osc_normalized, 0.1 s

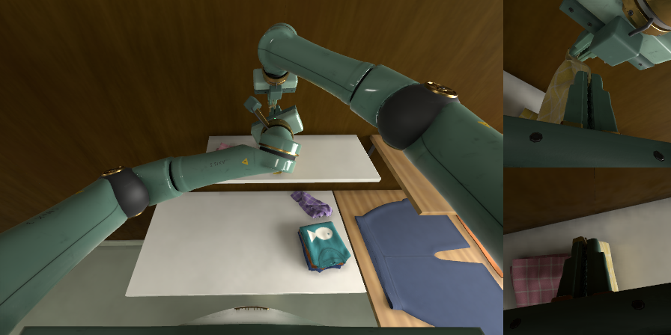R 668 -65 1371, 51 -4 -86, 1 -100 5, 3. L 569 -65 1394, 98 -8 -18, 1 -89 46, 3. Base. Head 0 48. Camera 91 0 1695, 67 0 -74, 0 -100 0

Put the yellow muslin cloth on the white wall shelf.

[0.000, -0.040, -0.032, -0.019, 0.000, 0.000, 0.95, 0.006, -0.034, -0.035, 0.000, 0.000, 0.000, 1.00, 0.000, 0.000, 0.000, 0.000, 0.000]
